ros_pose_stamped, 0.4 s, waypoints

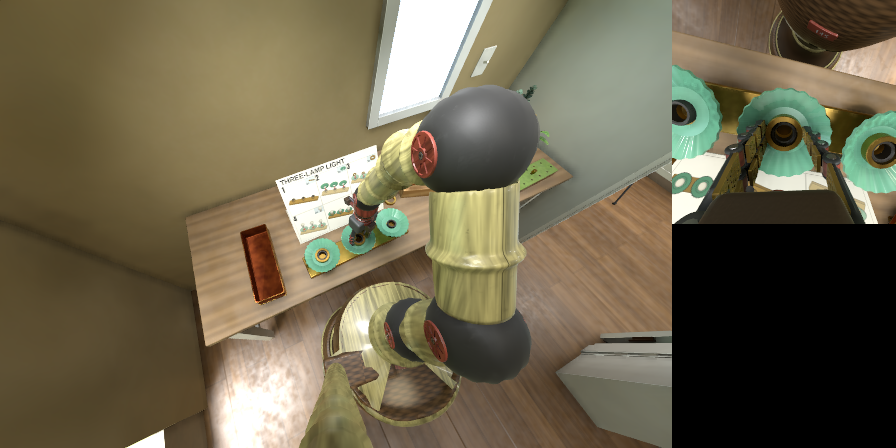R 389 8 93, 1 0 -100, -46 89 0, 55. Base. Camera 39 178 901, 46 -10 -88, -21 -98 0
pose: {position: {x: 0.3885, y: 0.0076, z: 0.0929}, orientation: {x: -0.239, y: 0.971, z: -0.001, w: 0.004}}
gripper: {position: 0.0548}
base: {forward: 0.0000, left: 0.0000, turn_left: 0.000}

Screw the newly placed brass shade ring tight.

pose: {position: {x: 0.3886, y: 0.0077, z: 0.0935}, orientation: {x: -0.221, y: 0.975, z: -0.002, w: 0.003}}
gripper: {position: 0.0477}
